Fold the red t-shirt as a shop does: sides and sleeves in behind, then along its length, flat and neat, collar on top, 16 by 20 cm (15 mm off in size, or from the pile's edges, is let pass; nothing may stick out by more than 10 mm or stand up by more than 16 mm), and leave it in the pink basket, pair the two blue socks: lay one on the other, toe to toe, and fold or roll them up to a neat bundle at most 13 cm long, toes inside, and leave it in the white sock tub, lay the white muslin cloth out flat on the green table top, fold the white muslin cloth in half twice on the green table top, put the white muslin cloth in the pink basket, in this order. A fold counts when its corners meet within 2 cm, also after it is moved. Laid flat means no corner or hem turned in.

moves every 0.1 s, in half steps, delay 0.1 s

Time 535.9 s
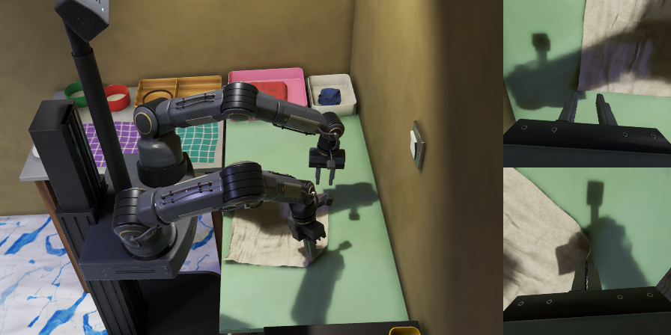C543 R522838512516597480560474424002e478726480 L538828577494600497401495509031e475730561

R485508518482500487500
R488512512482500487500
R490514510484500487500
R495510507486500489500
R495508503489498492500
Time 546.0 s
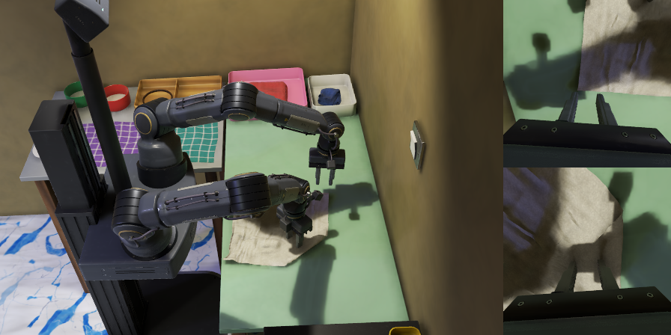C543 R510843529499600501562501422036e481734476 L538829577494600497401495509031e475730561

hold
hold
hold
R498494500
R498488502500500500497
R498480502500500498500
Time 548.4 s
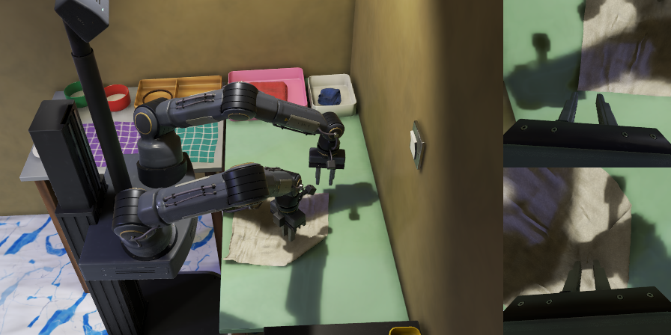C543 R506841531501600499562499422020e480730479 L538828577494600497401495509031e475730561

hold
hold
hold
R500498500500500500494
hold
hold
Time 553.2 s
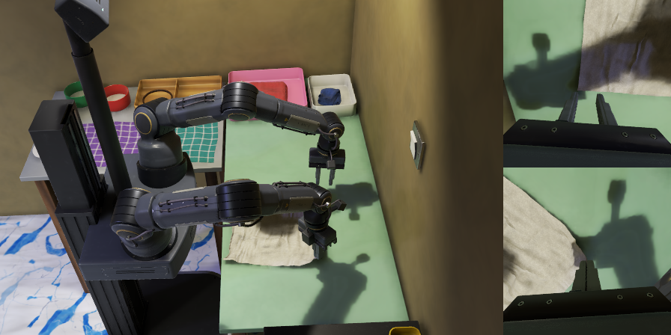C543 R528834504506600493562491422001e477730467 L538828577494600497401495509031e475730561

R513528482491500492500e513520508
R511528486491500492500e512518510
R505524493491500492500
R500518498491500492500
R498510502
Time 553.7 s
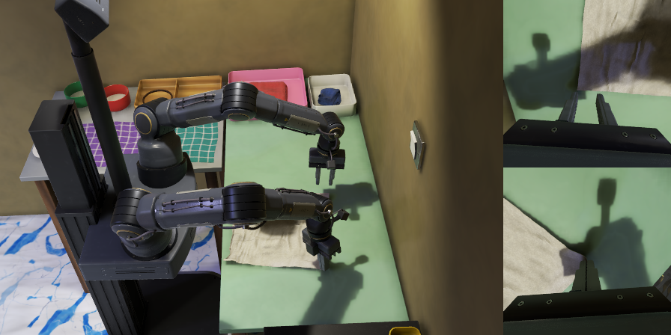C543 R531841500512598485561481423001e479733469 L538828577494600497401495509031e475730561

hold
hold
hold
R500498498504498503511
R501496494507498505521
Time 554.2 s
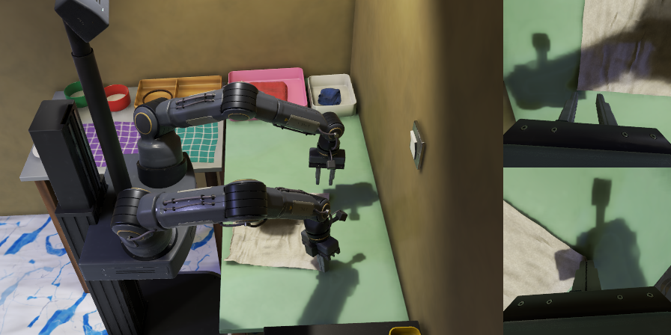C543 R531842500513598484561480424001e479734470 L538829577494600497401495509031e475730561

R503496492511500508500
R505494493512500510527
R503490492512500510500
R503482496512500510500
R498468500512500510500
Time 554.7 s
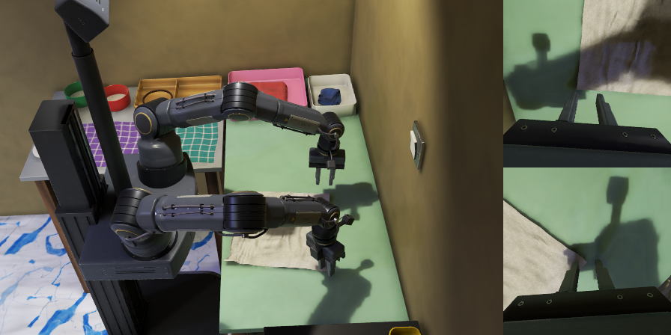C543 R532840498504600495563493422028e478737463 L538829577494600497401495509031e475730561

R497458504511500508500
R497468504
R497488504502500502503
hold
hold
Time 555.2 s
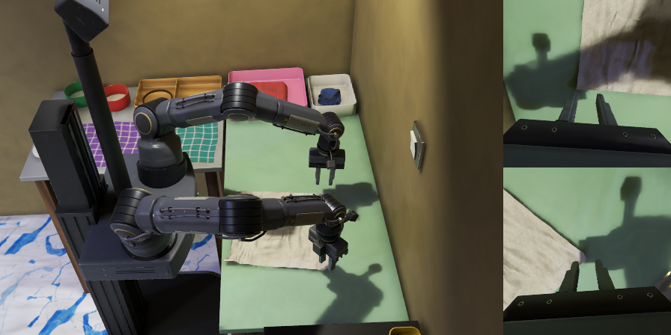C543 R532835499500600500563500422028e477736461 L538829577494600497401495509031e475730561

hold
hold
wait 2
R481492503500494498500 L481494505498500498500
R462484505500486498500 L462490507
R441474510500478498500 L441484512499500496500
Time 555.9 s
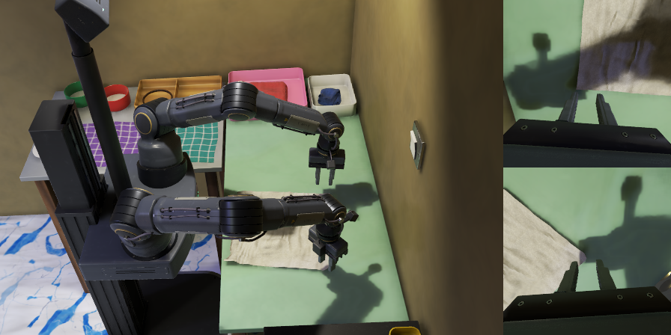C543 R530834499500600500565500424031e475733460 L536828577495600497401495509031e473727561

R430472514498472498500 L428482514499500494500
R418470518498466498500e465456481 L416482515497500493500
R411472519500464498500e463460481 L410486514497500493500
R409478518500464498500e462462485 L408490512499500494500
R407484518500464498500e465462490 L407492510499502496500
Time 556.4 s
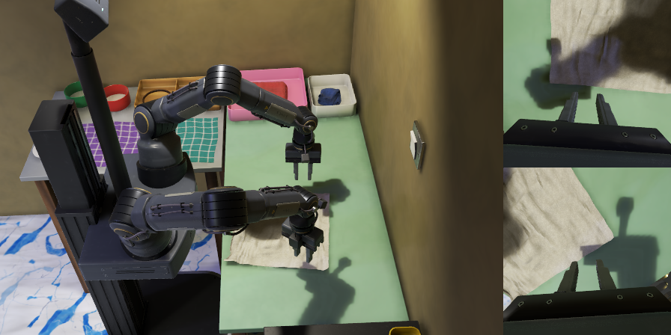C543 R511828502503600500583498444031e465721456 L516824580501600495400501509031e461711561

R407492518498466498500e470468495 L409496508499500496500
R407496520498470498500 L409500508499500496500
R407502520500476498500 L409504506
R409502520500480500500 L412506504500500498500
R407508520500480500500 L410512504e476470530
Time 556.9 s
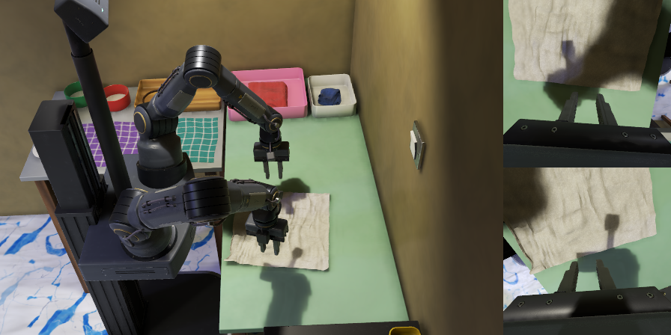C543 R487827507505600501595495469031e459713456 L493824582505600494401505510031e450700566

R407510520500480500500 L410514502500500498500e483472540
R411514519500480500500 L414516501e490478543
R418516518500482500500 L421518500498500498500e498486546
R434516515500486500500 L437518499e506492546
R451512512500490500500 L453514500e511496543
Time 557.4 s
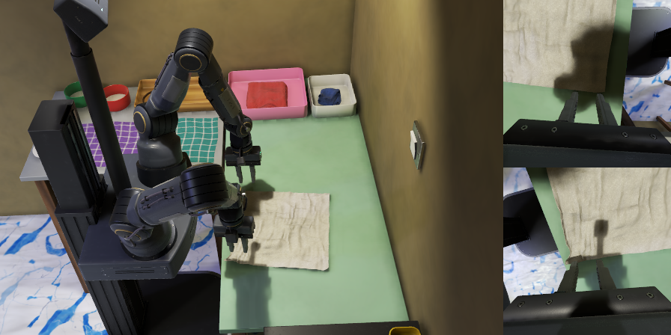C543 R465830512506600501599495485031e460711462 L472829582507600494401507509031e448695577

R472506507 L474508499e510498526
R487502502500498500500 Le504500509
hold
L498498500
R500498502
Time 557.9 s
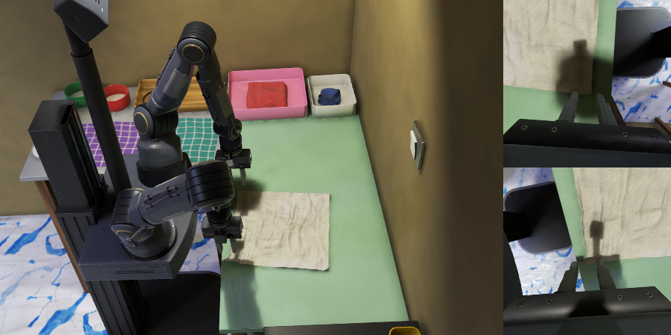C543 R460831513506600501599495489031e462712463 L467830582507600494401507509031e449695581

R501498504500500500495
R504502511
R507506519500500502487
R511512528499498504500
R514516533499498506480
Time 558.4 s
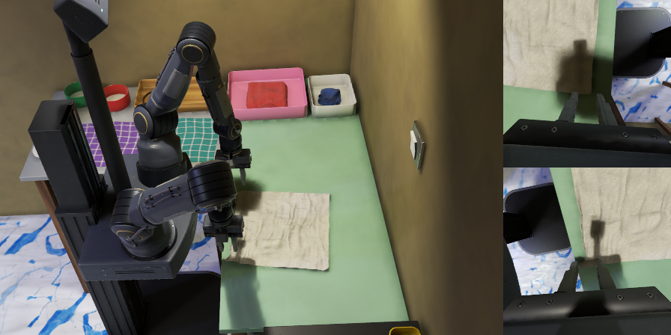C543 R461832515505600501599496489022e465714466 L467830582507600494401507509031e449695581

R515522531499498508500
R511526526499498508500
R507528516e532536512
R503526507500500502500
R500524502500500502500
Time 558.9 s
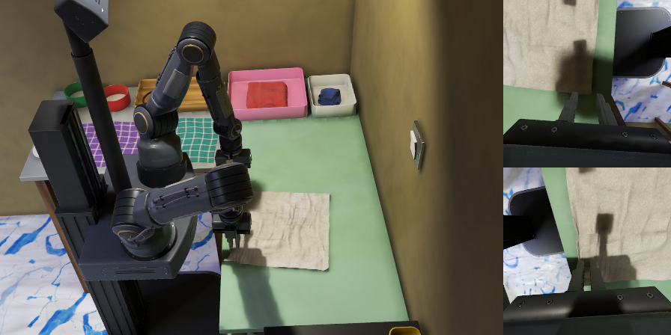C543 R465838522499600500600501490009e473722470 L467830582507600493401507509031e449695581

R498520502500500502503
R498512502500500500503
R500504500500500498503
R498500500500500500503
R498498500500500500495
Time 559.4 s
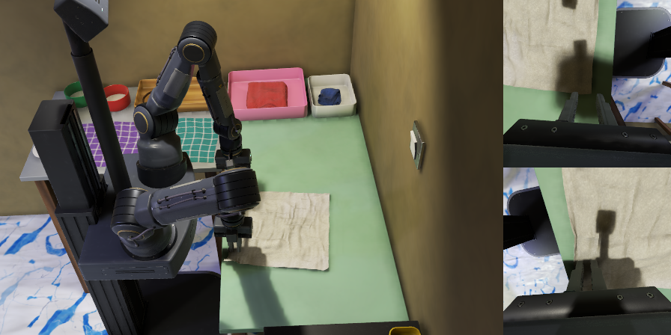C543 R465842522498600500600502490012e475725471 L467830582507600493401507509031e449695581

hold
hold
hold
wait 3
R498500500
R498502500
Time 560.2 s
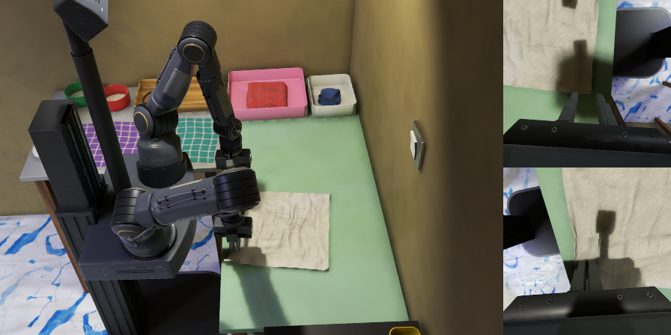C543 R465842522498600500600502490005e475725471 L467830582507600493401507509031e449695581

hold
hold
R498502502
hold
R498502500
hold
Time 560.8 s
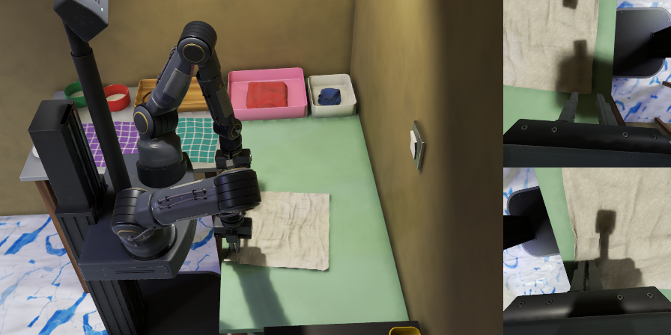C543 R465843522498600500600502490005e476726471 L467830582507600493401507509031e449695581

R498502500
hold
R500500500500500500497
hold
hold
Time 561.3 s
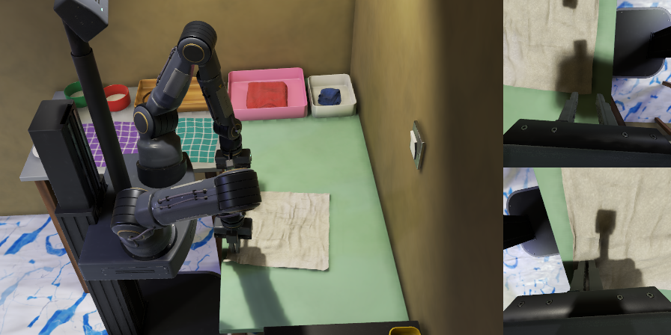C543 R465843522498600500600502490005e476726471 L467830582507600493401507509031e449695581

R498500502500500500509
hold
hold
hold
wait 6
R498500500500500498505
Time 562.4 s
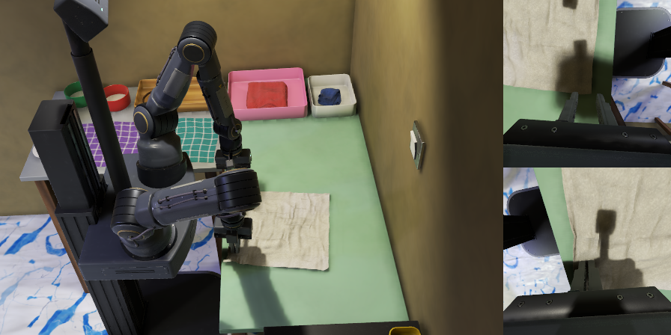C543 R465843522498600500600502490004e476726471 L467830582507600493401507509031e449695581

R496502499
R494502501498500500508
R492500501
R494500501500500500504
R494502501
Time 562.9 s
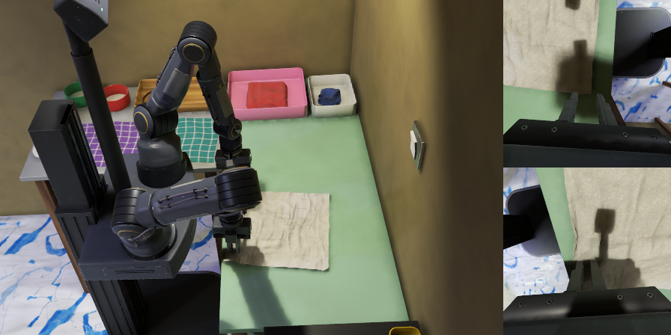C543 R464843522499600500600501490015e476726472 L467830582507600493401507509031e449695581

R494502501500500500504
R492500501
R492500501500500500504
hold
R494500501500500500505
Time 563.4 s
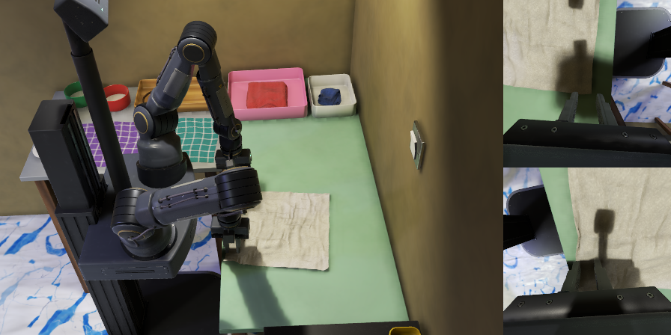C543 R463843522499600500600501490023e476726472 L467830582507600493401507509031e449695581

R492502501
hold
R496500499
hold
hold
R498492500
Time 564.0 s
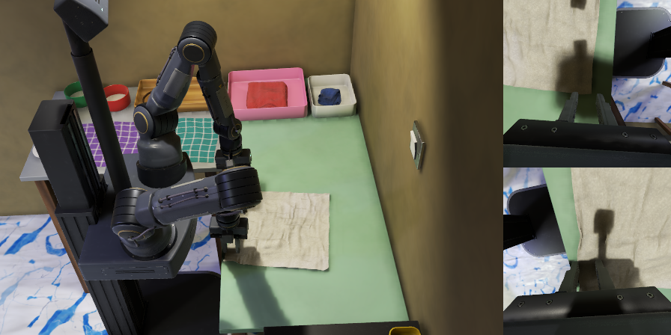C543 R462843522499600500600501490028e476726473 L467830582507600493401507509031e449695581

R498484502500500500495
R499478504
R501476508500500500490
R505476519
R506480532502500502494
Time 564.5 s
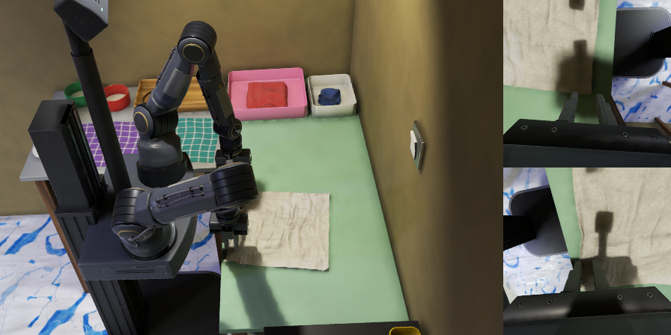C543 R462838524499600500600501490018e474722473 L467830582507600493401507509031e449695581

R510486536
R510492534500500500496
R510498532
R509500530
R510500526
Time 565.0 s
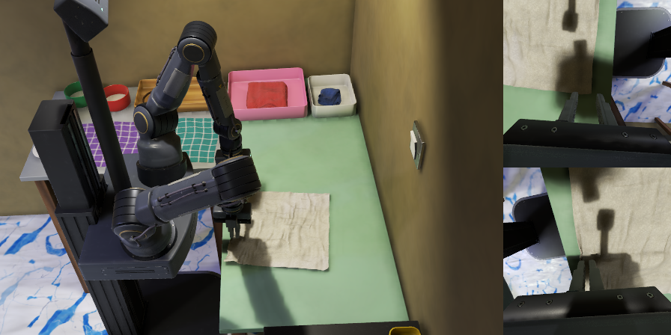C543 R465837532498600500600502490006e476722478 L467830582507600493401507509031e449695581

R507500519
R502500511
R500500502500500500503
R498500500500500500503
R498500500500500500503
R500498500500500500503
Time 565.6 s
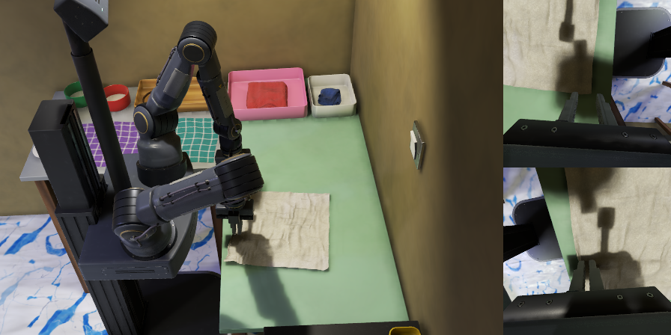C543 R466837535498600500599502490006e477723480 L467830582507600493401507509031e449695581

R500498500500500500503
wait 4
R498500500500500500503
R498500500500500500503
R498500500500500500503
R498498500500500500495
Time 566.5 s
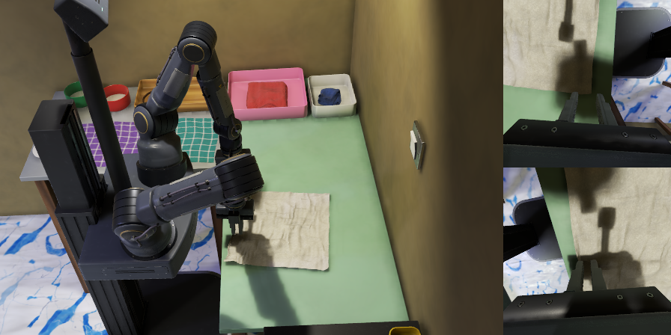C543 R466837535498600500599502490012e477723480 L467830582507600493401507509031e449695581

hold
hold
hold
R498502502
R498510502500500498500
R498518500
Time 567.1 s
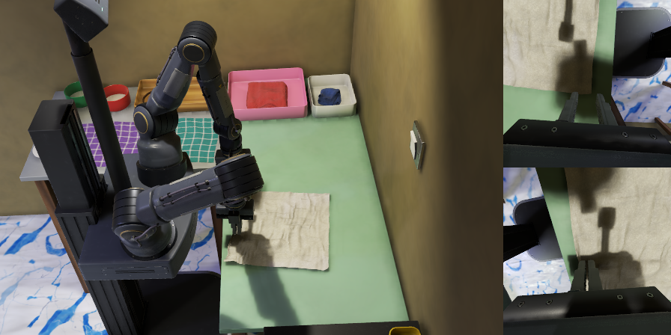C543 R466837535498600500599502490004e477724480 L467830582507600493401507509031e449695581

R498524500
R498524500
R498514500
hold
hold
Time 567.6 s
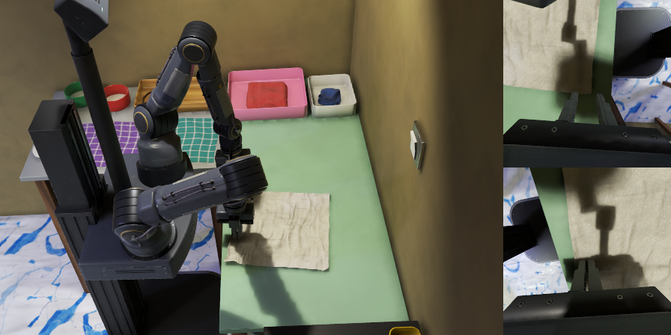C543 R466842535498600500600502490004e479727482 L467830582507600493401507509031e449695581

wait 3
R498500500
R498502500
hold
R500502502
hold
R498502500
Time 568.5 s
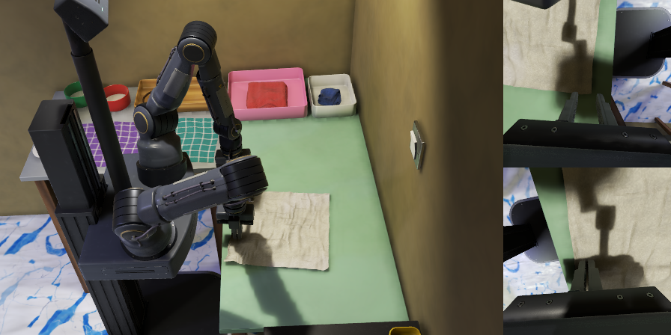C543 R466843535498600500600502490004e479727483 L467830582507600493401507509031e449695581

hold
R498502500
hold
hold
R498500500
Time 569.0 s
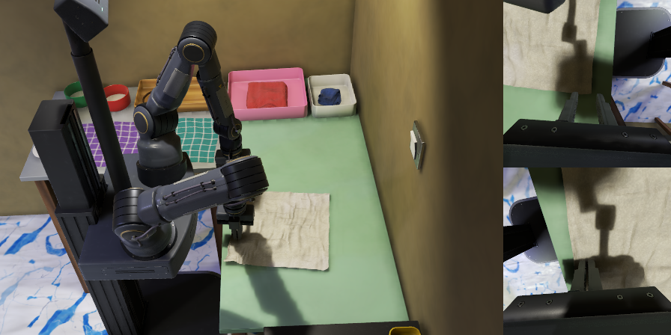C543 R466843535498600500600502490004e480727483 L467830582507600493401507509031e449695581

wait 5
R498500500
R498502500
hold
hold
R498502500500500500505
R496500501
R494500501500500500508
R492502501
R492500501500500500504
hold
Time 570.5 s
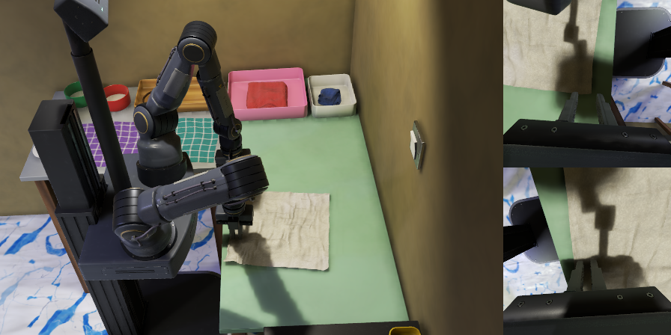C543 R465843535499600500600501490015e480727484 L467830582507600493401507509031e449695581

R494502501500500500504
R494500501
R492500501500500500504
hold
R494502499500500500504
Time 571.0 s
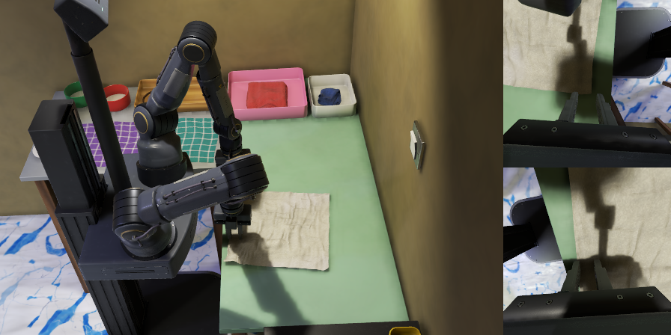C543 R464843535499600500600501490023e480727484 L467830582507600493401507509031e449695581

R494502501
R492500501500500500504
R492500501
R494502499
hold
